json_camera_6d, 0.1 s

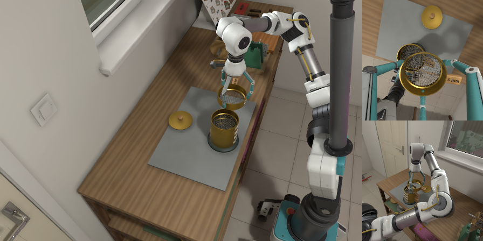R 214 -102 1238, 7 63 77, 58 -66 49, 114, tips 0 -62 199, 55 33 199, -55 32 199. Camera 1156, -6 -64 -77
{"arm": {"position": [0.214, -0.102, 1.238], "rotation": [-0.814, -0.415, 0.406, 0.577, -0.657, 0.485], "gripper": 0.114, "thumb": [0.000, -0.062, 0.199], "index": [0.055, 0.033, 0.199], "middle": [-0.055, 0.032, 0.199]}}

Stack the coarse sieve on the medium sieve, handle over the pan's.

{"arm": {"position": [0.198, -0.047, 1.239], "rotation": [-0.732, -0.500, 0.464, 0.679, -0.592, 0.433], "gripper": 0.099, "thumb": [0.000, -0.027, 0.195], "index": [0.007, 0.004, 0.191], "middle": [-0.008, 0.004, 0.191]}}
